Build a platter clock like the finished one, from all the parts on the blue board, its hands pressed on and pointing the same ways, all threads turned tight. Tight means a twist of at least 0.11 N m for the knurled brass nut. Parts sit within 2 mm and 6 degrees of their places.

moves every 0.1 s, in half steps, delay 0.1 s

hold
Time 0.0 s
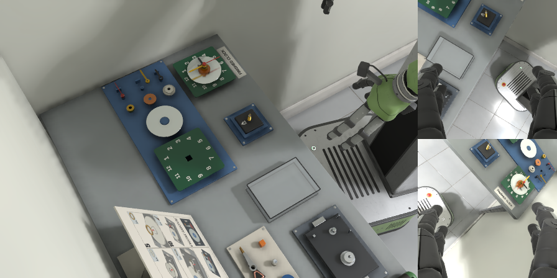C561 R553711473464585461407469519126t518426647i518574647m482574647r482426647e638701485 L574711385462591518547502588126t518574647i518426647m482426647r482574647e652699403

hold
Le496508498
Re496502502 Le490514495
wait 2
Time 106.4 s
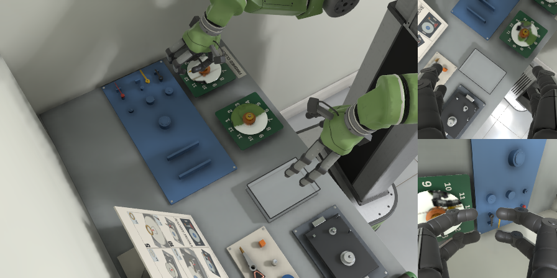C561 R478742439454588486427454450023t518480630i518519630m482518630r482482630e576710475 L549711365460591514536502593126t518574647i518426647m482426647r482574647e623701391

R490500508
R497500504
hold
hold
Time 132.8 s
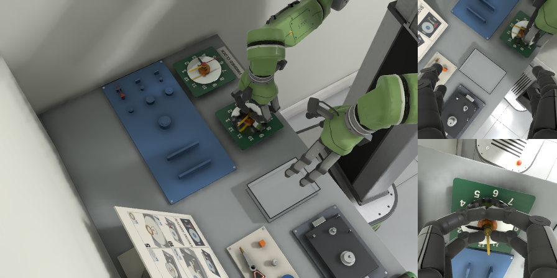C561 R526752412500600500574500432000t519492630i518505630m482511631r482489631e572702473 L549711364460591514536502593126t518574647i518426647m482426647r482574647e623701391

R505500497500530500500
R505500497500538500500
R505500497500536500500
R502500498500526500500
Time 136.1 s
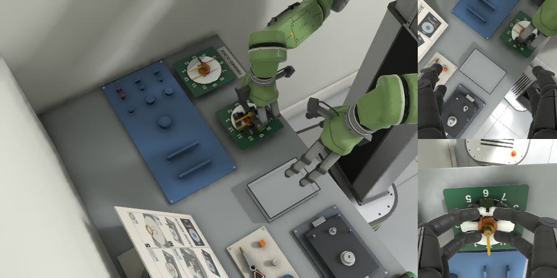C561 R527751411500600500552500415019t519482631i518517630m482517630r482483630e571703473 L549711364460591514536502593126t518574647i518426647m482426647r482574647e623701391

R472452507499516506500
R449468510496528509500
R426492512493542513500
R411508515489550516500
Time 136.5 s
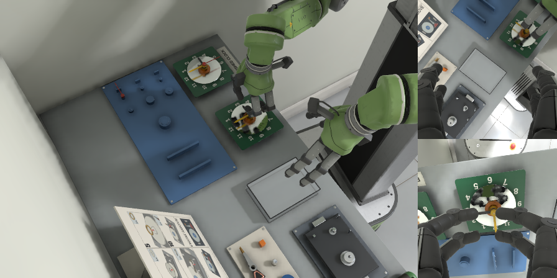C561 R521742413496600498542500409021t519481631i518519631m482518631r482481631e570701471 L549711365460591514536502593126t518574647i518426647m482426647r482574647e623701391

R407514517486552518500
R407514517486552518500
R407512517484552517500
R407512519480550519500
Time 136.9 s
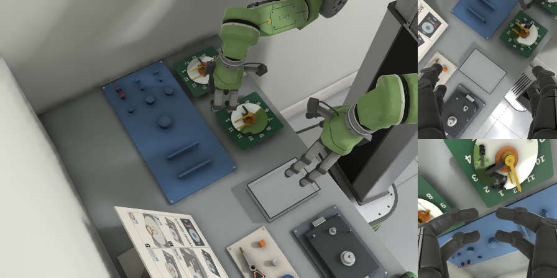C561 R501745416483598494505495400021t519481631i518519631m482518631r482481631e567704469 L549711364460591514536502593126t518574647i518426647m482426647r482574647e623701391

R407514519478550518500
R409514517479550516500
R409512517477550514500
R407512517473550515500
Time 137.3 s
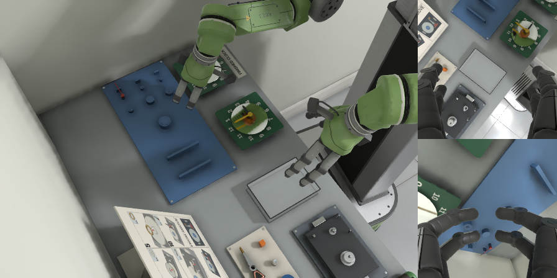C561 R480747419469594489470479407021t519481631i518519631m482518631r482481631e562706467 L549711365460591514536502593126t518574647i518426647m482426647r482574647e623701391

R407514517471550515500
R411512515471546513500
R413510516471542513500
R426510514473536511500
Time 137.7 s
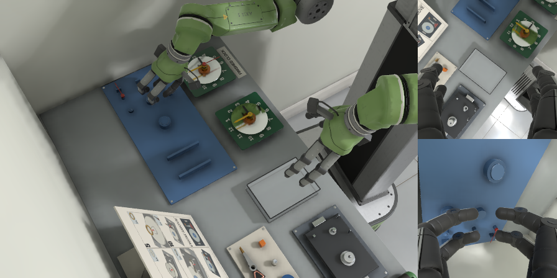C561 R459750423456588484442458430021t519481631i518519631m482518631r482481631e556706466 L549711364460591514536502593126t518574647i518426647m482426647r482574647e623701391

R447508510480528508500
R468504506487518506500
R483500503491508504500
R494500501
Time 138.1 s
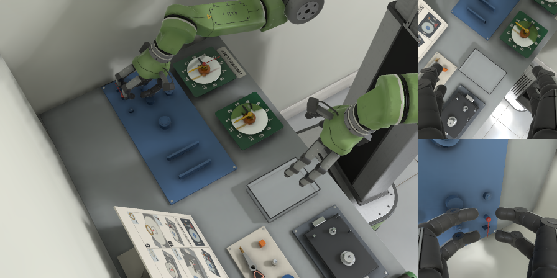C561 R446752425447583482432446451021t519481631i518519631m482518631r482481631e551706465 L548711365461591514536502593126t518574647i518426647m482426647r482574647e623701391

R500500500500502500500
hold
hold
hold
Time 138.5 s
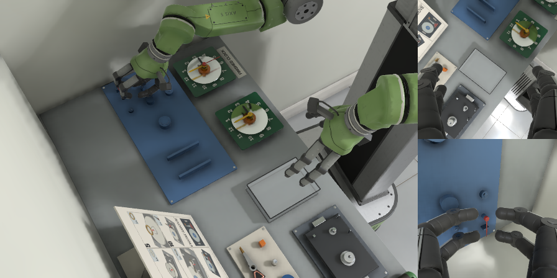C561 R445752425446582482431445453021t519481631i518519631m482518631r482481631e550706465 L549711365460591514536502593126t518574647i518426647m482426647r482574647e623701391

hold
hold
R504498499
hold
R502498500
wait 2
R498500500502500492500
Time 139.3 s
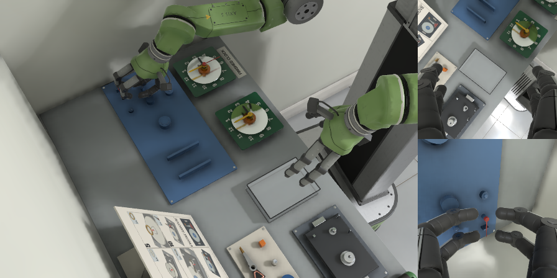C561 R445752425446582482431445452021t519481631i518519631m482518631r482481631e550706465 L549711365460591514536502593126t518574647i518426647m482426647r482574647e623701391

R496502499505500483500
R491506496512500472500
R487510493514500460500
R485508493515500456500
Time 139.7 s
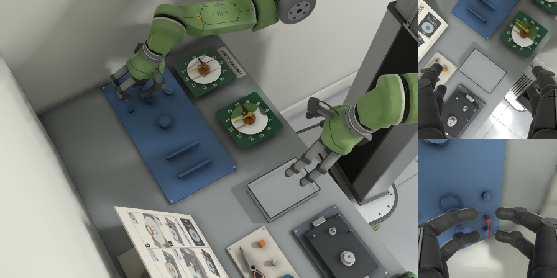C561 R445753425457589485425456450021t519481631i518519631m482518631r482481631e543703462 L549711365460591513536502593126t518574647i518426647m482426647r482574647e623701391

R487508495515500454500
R489508496514500458500
R489508496513500464500
R494514499509500475500
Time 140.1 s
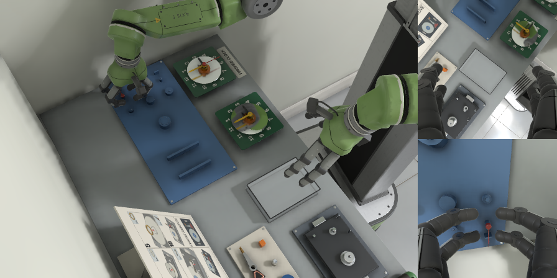C561 R442756423488599496416487447021t519481631i518519631m482518631r482481631e521689454 L548711364460591513536502593126t518574647i518426647m482426647r482574647e623701391

R500516500504500489500
R504512501
hold
R502496502500500500500
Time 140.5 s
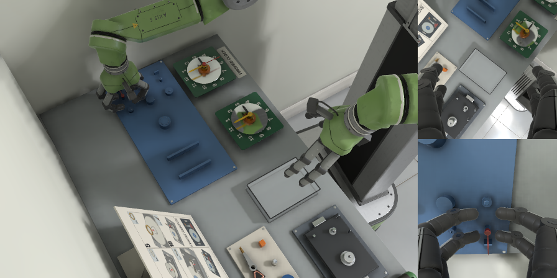C561 R441760423500600500415500447021t519481631i518519631m482518631r482481631e512679450 L548711365461591514536502593126t518574647i518426647m482426647r482574647e623701392

hold
R502498500
hold
hold
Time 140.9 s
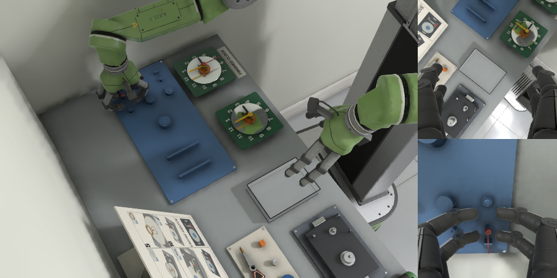C561 R441759423500600500415500447021t519481631i518519631m482518631r482481631e511679450 L549711365460591514536502593126t518574647i518426647m482426647r482574647e623701392

R502500500t500506500i500495500m500495500r500505500
hold
Ri500495500m500495500r500505500
Rt500503500i500495500m500495500r500505500
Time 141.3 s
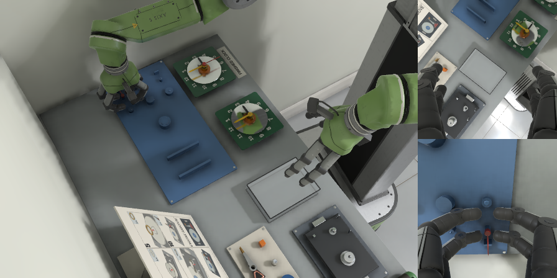C561 R441760423500600500415500447013t519486631i518515631m482515631r482485631e511679450 L549711365460591514536502593126t518574647i518426647m482426647r482574647e623701392

Rt500503500i500495500m500495500r500505500
Ri500495500m500495500r500505500
Rt500503500i500494500m500495500r500505500
Rt500504500i500495500m500499500r500501500
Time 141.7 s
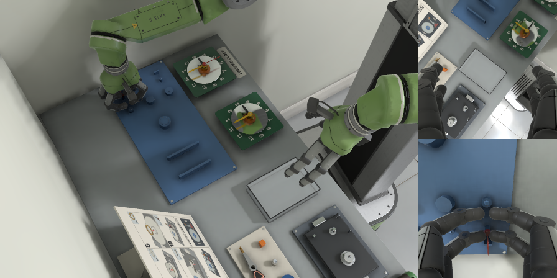C561 R441760423500600500415500447004t519489631i518510631m482510631r482489631e511679450 L549711365461591514536502593126t518574647i518426647m482426647r482574647e623701392

Rt500504500i500495500m500500499
Rt500504500
Rt500500499i500498498m500497498r500503498
Rt500501498i500496497m500495498r500505498
hold
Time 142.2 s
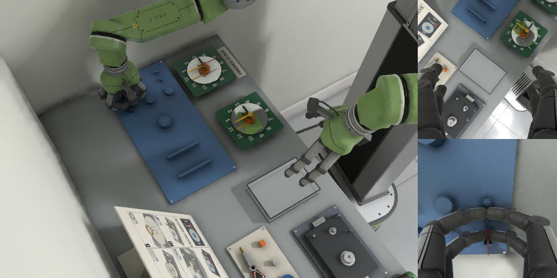C561 R441760423500600500415500447000t519492631i518506631m482511631r482490631e511679450 L549711365461591514536502593126t518574647i518426647m482426647r482574647e623701392

Ri500497498
R504492503t500501499
R504486503
R502474500
R502468500
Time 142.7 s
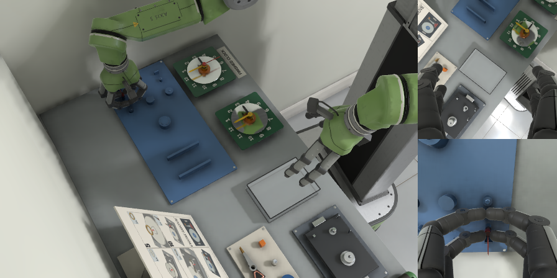C561 R441758423500600500415500447000t519492630i518505630m482510631r482490632e512680451 L549711365461591514536502593126t518574647i518426647m482426647r482574647e623701392

R502478500
hold
R502498500
hold
R502496500500496500500
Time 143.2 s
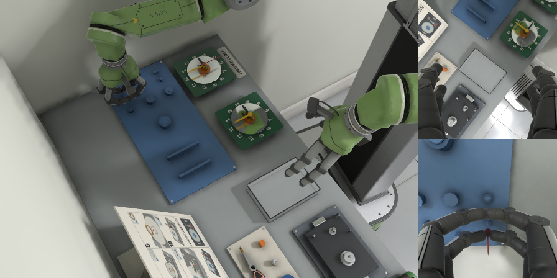C561 R441754423500600500415500447000t519492630i518505630m482510631r482490632e513680451 L549711365460591514536502593126t518574647i518426647m482426647r482574647e623701392

R502484500500480500500
R504472501500460500500
R510462500500432500500
R519458498500412500500
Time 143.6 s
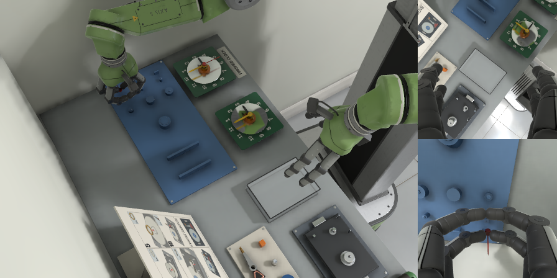C561 R441751423500600500425500434000t519492630i518505630m482510631r482490632e513680451 L549711365461591514536502593126t518574647i518426647m482426647r482574647e623701392

R536468495500402500500
R551484490500400500500
R562494487500400500500
R563498488500400500500
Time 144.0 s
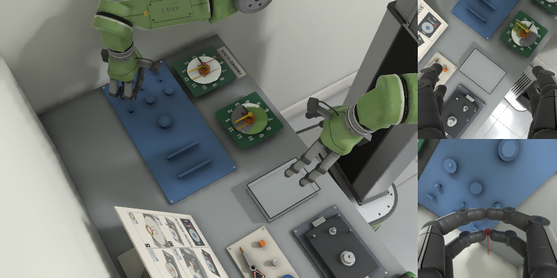C561 R448745422499600500484500401000t519492630i518505630m482510631r482490632e520685452 L549711365461591514536502593126t518574647i518426647m482426647r482574647e623701392

R563502488502402498500
R563502488502402498500
R563502488500402498500
R563500488500402500500
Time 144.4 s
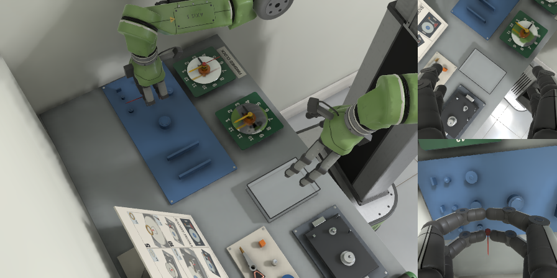C561 R462745419500600500555500417000t519492630i518505630m482510631r482490632e531690453 L549711365461591514536502593126t518574647i518426647m482426647r482574647e623701392

R563500488500400500500
R563500488500402500500
R563500488500404498500
R563502488500402498500
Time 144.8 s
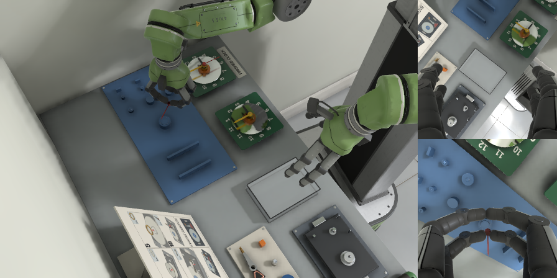C561 R475745416499600500597501475000t519492630i518505630m482510631r482490632e541693455 L549711365461591514536502593126t518574647i518426647m482426647r482574647e623701391

R563502488500402500500
R563502488500402500500
R563500488500402500500
R563500488500402500500
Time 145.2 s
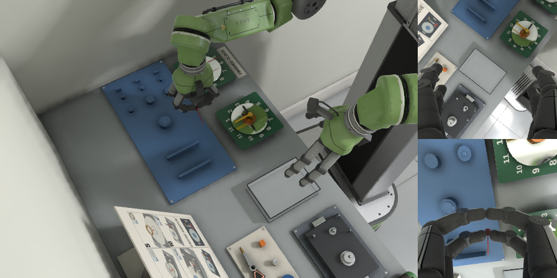C561 R489746413499600500588501547000t519492630i518505630m482510631r482490632e551694458 L549711364461591514536502593126t518574647i518426647m482426647r482574647e623701391

R563500488500402498500
R563500488500402498500
R563502488500402500500
R563502488500402500500
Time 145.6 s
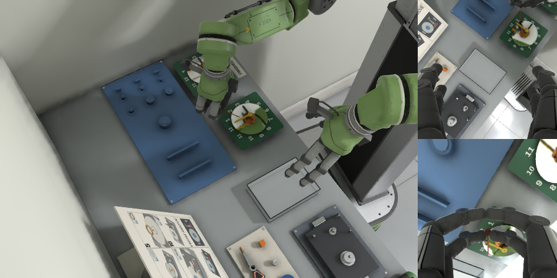C561 R503746410500600500534500594000t519492630i518505630m482510631r482490632e559693462 L549711364461591514536502593126t518574647i518426647m482426647r482574647e623701391

R563500490500406500500
R557500491500412500500
R544504492500432498500
R532510494500454498500
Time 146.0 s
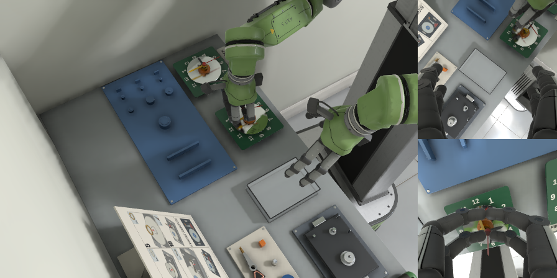C561 R515746408499600500465500594000t519492630i518505630m482510631r482490632e566692466 L549711364460591514536502593126t518574647i518426647m482426647r482574647e623701391

R515510497500476500500
R504508501498492500500
hold
R502502502
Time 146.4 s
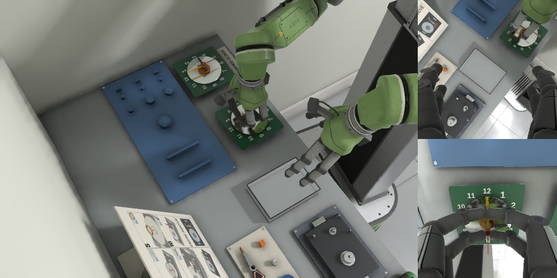C561 R520748407500600500445500584000t519492630i518505630m482510631r482490632e567692467 L549711364460591514536502593126t518574647i518426647m482426647r482574647e623701391

hold
hold
R500502500
R500506500
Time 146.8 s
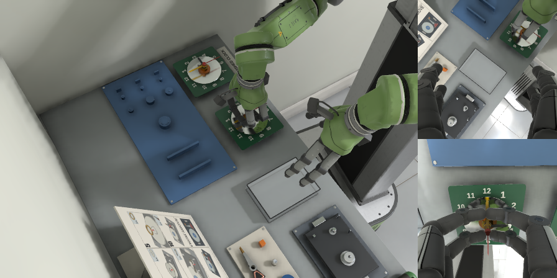C561 R520748407500600499445500584000t519492630i518505630m482510631r482490632e567692467 L549711364460591514536502593126t518574647i518426647m482426647r482574647e623701391

R500508502
R502508502
hold
hold
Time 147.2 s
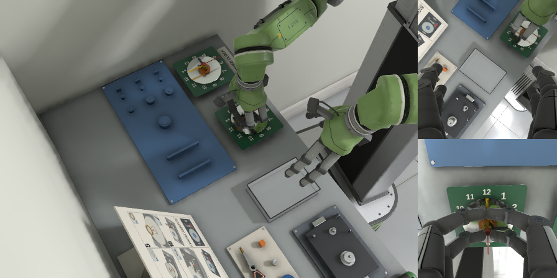C561 R519750407500600499445500584000t519492630i518505630m482510631r482490631e567693467 L549711364460591514536502593126t518574647i518426647m482426647r482574647e623701391

hold
R500504500
R500506500
R502508502
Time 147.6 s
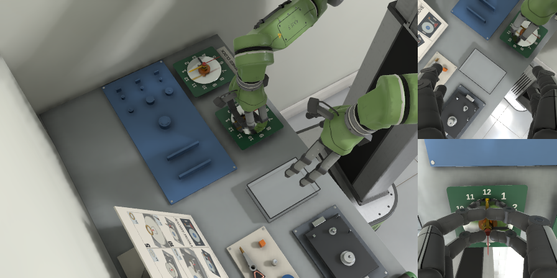C561 R519750407500600499445500584000t519492630i518505630m482511631r482490631e567693467 L549711364460591514536502593126t518574647i518426647m482426647r482574647e623701391

R502510502
R502512502
R502514502
R502514502
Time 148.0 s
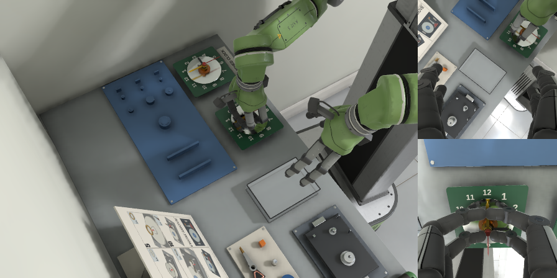C561 R519751407500600499445500584000t519492630i518505630m482511630r482490630e567693467 L549711365460591514536502593126t518574647i518426647m482426647r482574647e623701391

R502516502
hold
hold
R502508502
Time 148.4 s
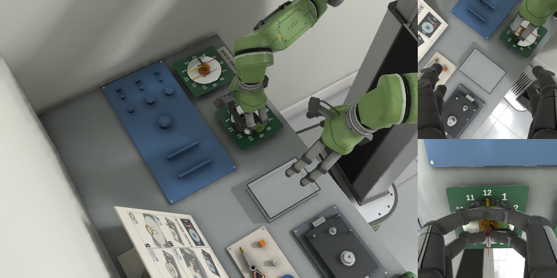C561 R520751407500600499445501584000t519492630i518505630m482511629r482490630e567693467 L549711365460591513536502593126t518574647i518426647m482426647r482574647e623701391

R502502502
R502502502
R502502502
hold
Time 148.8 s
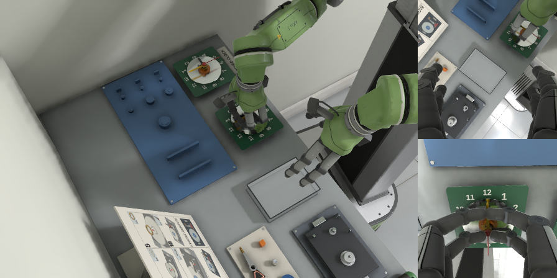C561 R519751407500600500445500584000t519492630i518505630m482511631r482490631e567693467 L549711364460591514536502593126t518574647i518426647m482426647r482574647e623701391

hold
Rr500504498
R502502502t500496500i500504500m500501499r500498499
Rt500486502i500516501m500512500r500488500
R500498502t500479501i500524501m500519500r500481500
R500476500t500482500i500522500m500518500r500482500
